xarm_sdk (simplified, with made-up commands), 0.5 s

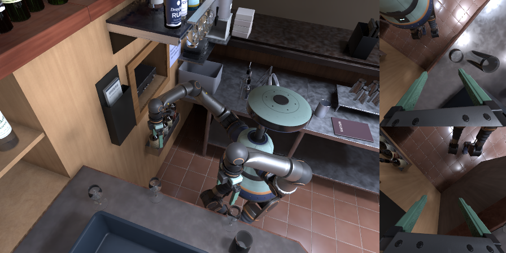R 484 -232 52, 0 0 -100, 0 100 0, 80. L 382 232 202, 0 0 -100, 0 100 0, 80. Camera 732 583 1020, -32 -62 -72, -90 43 4
right.set_servo_cartesian([484.2, -232.2, 52.1, -180.0, 0.0, 180.0])
right.set_gripper_position(850)
left.set_servo_cartesian([381.8, 232.1, 201.9, -180.0, 0.0, -180.0])
left.set_gripper_position(850)

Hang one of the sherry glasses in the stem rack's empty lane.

right.set_servo_cartesian([484.2, -232.4, 70.0, -180.0, 0.0, 180.0])
left.set_servo_cartesian([381.9, 232.4, 219.0, -180.0, 0.0, -180.0])
